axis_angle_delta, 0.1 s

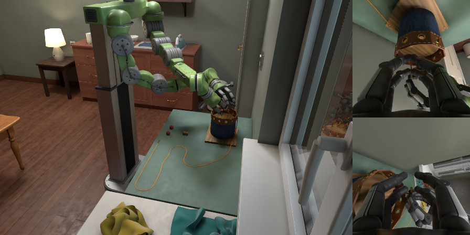R 651 -103 1008, 64 -70 -30, -3 -42 91, 13, tips 18 -15 146, 18 15 147, -18 15 146, -18 -15 147. L 615 -146 984, 45 49 -75, -73 68 1, 0, tips 18 5 147, 18 -5 148, -18 -7 147, -18 8 147. Base. Camera 802 -1394 1638, -29 82 -49, 94 33 0

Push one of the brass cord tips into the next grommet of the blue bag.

right position: -0.3 1.0 0.5; rotation: -0.31 -0.72 0.62 0.8; gripper: 1.3; thumb: 0.0 0.0 0.0; index: 0.0 0.0 0.0; middle: 0.0 0.0 0.0; ring: 0.0 -0.1 0.0
left position: -0.3 0.0 0.8; rotation: -0.85 0.32 0.43 3.5; thumb: 0.0 -1.1 -0.5; index: 0.0 1.7 -0.8; middle: 0.0 1.4 -0.7; ring: 0.0 -1.4 -0.6
base: 0.0 0.0 0.0
